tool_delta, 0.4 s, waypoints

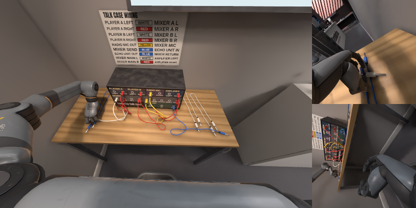R 147 704 -43, -95 -20 24, 12 49 87, 13, tips 17 26 108, 26 67 109, 6 44 75, -13 41 67. L -422 620 358, -11 99 1, -7 -2 100, 13, tips 17 -26 107, 26 -66 109, 6 -44 75, -13 -40 67. Base. Head 2 52. Camera 1440, 0 79 61, 100 0 0

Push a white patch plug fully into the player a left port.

R500500500t500499501i500500500m500500500r500500499 L497499508500500500501t501501500i500499500m500500499r500500500 B500500500 E499500
